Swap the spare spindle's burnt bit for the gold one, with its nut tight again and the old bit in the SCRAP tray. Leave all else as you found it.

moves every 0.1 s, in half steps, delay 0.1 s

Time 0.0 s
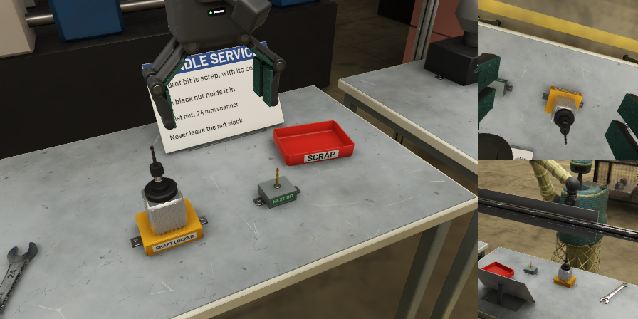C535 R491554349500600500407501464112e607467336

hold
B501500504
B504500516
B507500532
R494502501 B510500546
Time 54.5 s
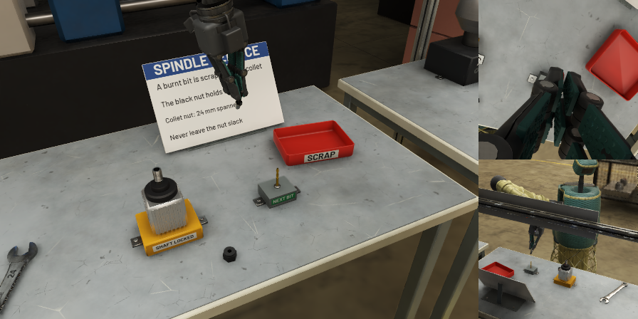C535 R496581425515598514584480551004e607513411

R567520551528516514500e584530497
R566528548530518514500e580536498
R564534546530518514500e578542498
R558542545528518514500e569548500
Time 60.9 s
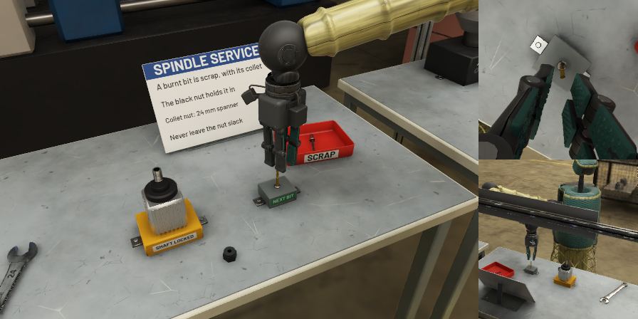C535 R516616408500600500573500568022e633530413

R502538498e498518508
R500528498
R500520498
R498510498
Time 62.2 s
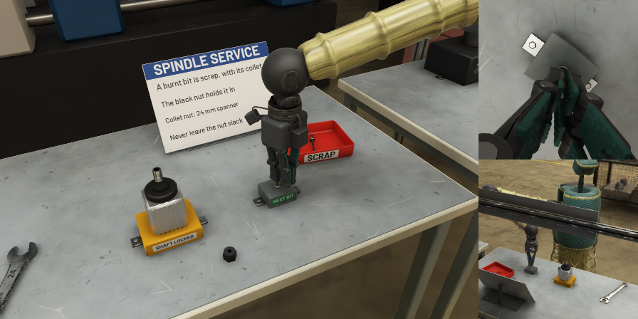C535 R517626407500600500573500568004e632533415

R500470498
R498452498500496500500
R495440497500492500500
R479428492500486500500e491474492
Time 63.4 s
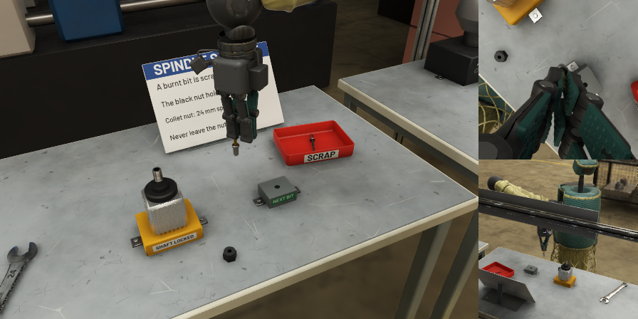C535 R494590398501600500548500588004e612514410

R416466464500478502500e417472489
R412476463500478502500e412478490
R411484465500480502500e412482490
R419494467502480502500e418490491
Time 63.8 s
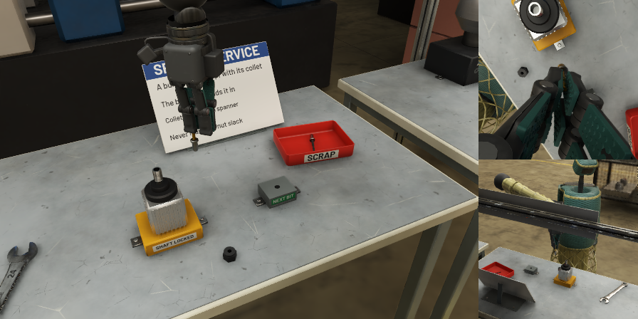C535 R476582390500600500533500594004e593507408

R432504472502482502500
R457518483500490500500
R481526492
R496518497500500502500
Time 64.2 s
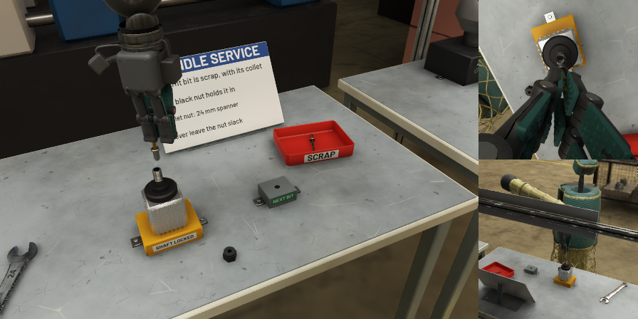C535 R461583385501600500521500598004e578505406

R500504500
hold
hold
R500508500
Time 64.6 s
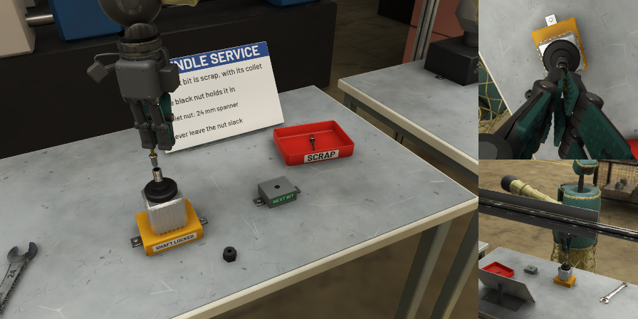C535 R461585384500600500521500598004e577506406

R502516500
R502518500
R500518500
R500518500
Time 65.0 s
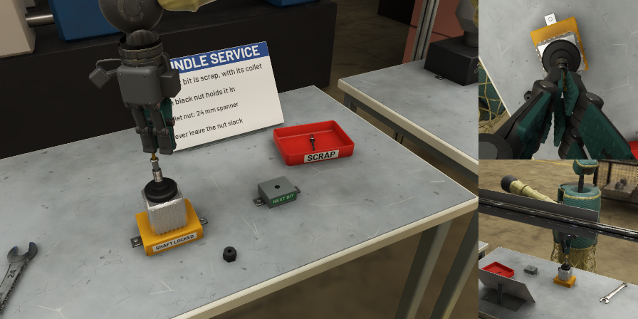C535 R461588385500600500521500598004e577507407

R500518498
R500518498
R500516500
hold
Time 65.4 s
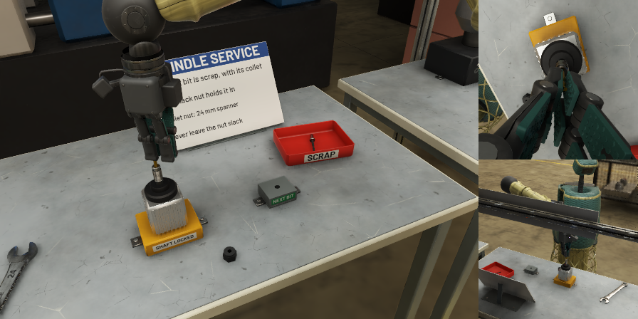C535 R461592385500600500521500598004e576508407

R500506500
hold
hold
R500504500
R500500500500500498516
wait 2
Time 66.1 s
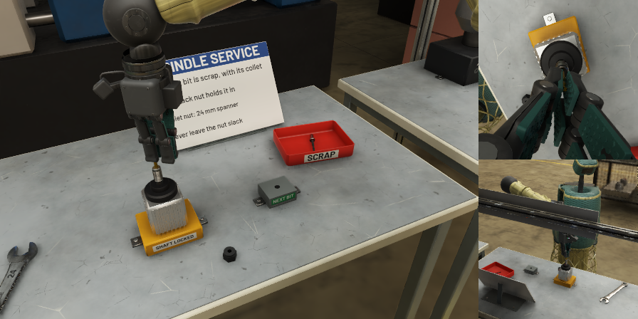C535 R461593385500600501521500598006e576508407

hold
hold
hold
R498480498e504500501
R503458496500500500528
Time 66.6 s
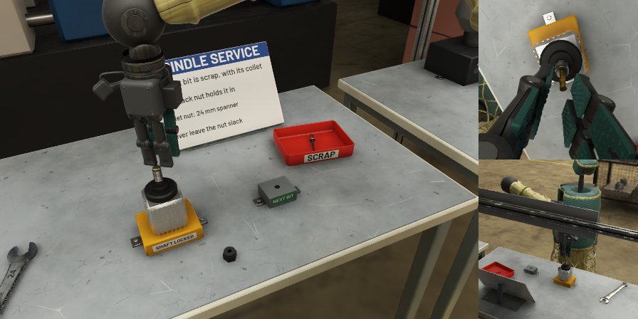C535 R461593385500600501521499598022e576508407

R517442489
R535440477
R561462462
R580494449500502500500e569494500
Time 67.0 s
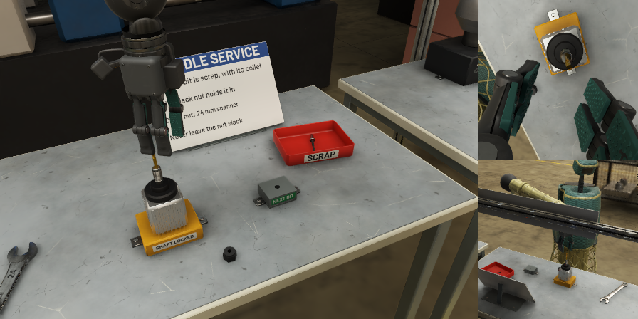C535 R465582382500600501521499598050e581504405

R587522447e566506506
R580544449e558512508
R563568460498502498500e534518511
R545588472e513524517
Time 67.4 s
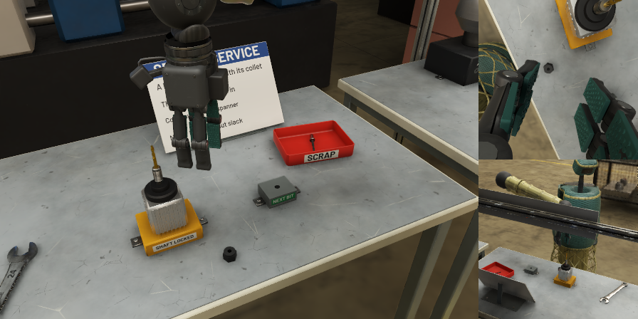C535 R482585371499600501522499598050e595504406

R524600484e492530521
R509604494498502500500e477532520
R503602496e470532518
R500592498e468532518
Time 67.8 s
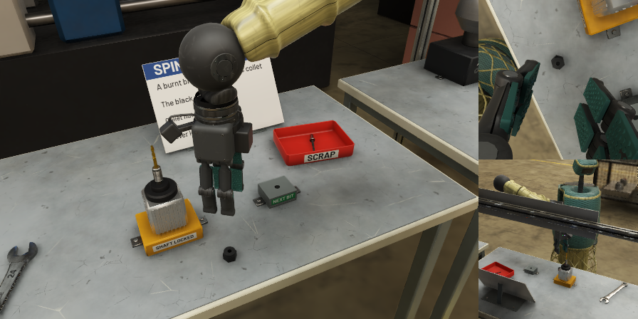C535 R488606368500600500523500597050e594510410

R500570498e476528516
R500548498500502500500
R500522498
hold
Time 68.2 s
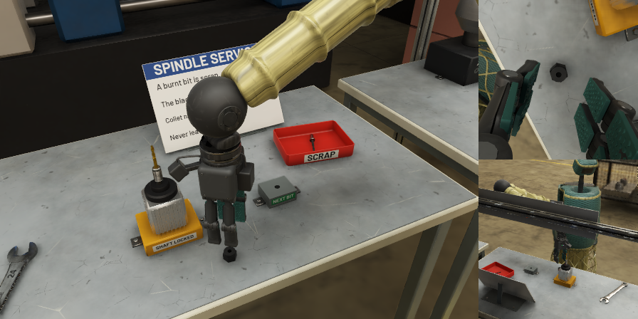C535 R489623367500600500525500597050e588516413

hold
R500500500
hold
hold
R500514500500498500500
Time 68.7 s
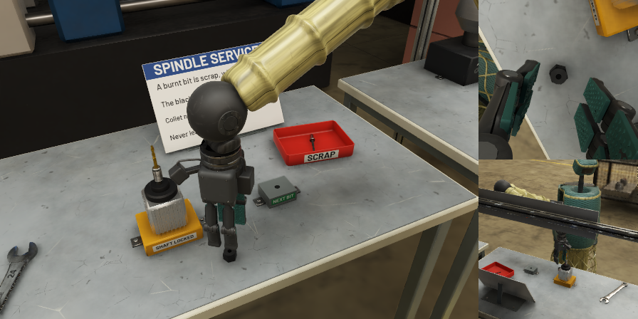C535 R489623367500600500524500597050e588516413

R500530500500496500492
R498546500500496500500
R498550500
R500542500500498500500e486522509
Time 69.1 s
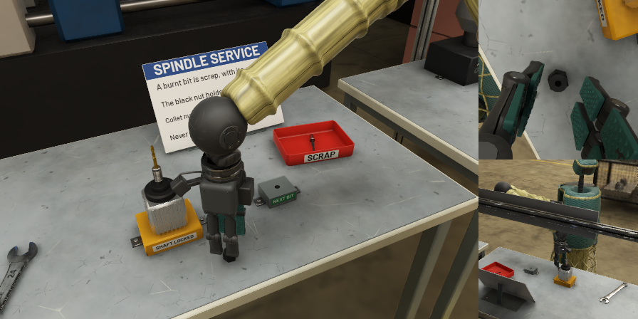C535 R488630368500600500522500598042e586518414

R500532500
R500522500
R500516500
R500508498
